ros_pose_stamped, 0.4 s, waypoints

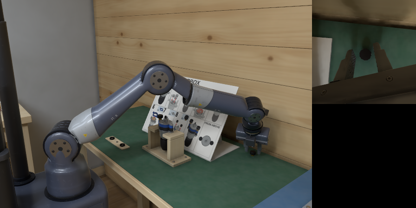R 688 -286 26, 46 20 -87, 40 -92 -1, 35. Base. Camera -193 -830 492, 58 77 -28, 80 -60 -1
pose: {position: {x: 0.6884, y: -0.2862, z: 0.0262}, orientation: {x: -0.946, y: -0.195, z: -0.253, w: 0.055}}
gripper: {position: 0.0354}
base: {forward: 0.0000, left: 0.0000, turn_left: 0.000}

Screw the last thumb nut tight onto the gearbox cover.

pose: {position: {x: 0.6889, y: -0.2862, z: 0.0265}, orientation: {x: -0.945, y: -0.196, z: -0.256, w: 0.052}}
gripper: {position: 0.0004}
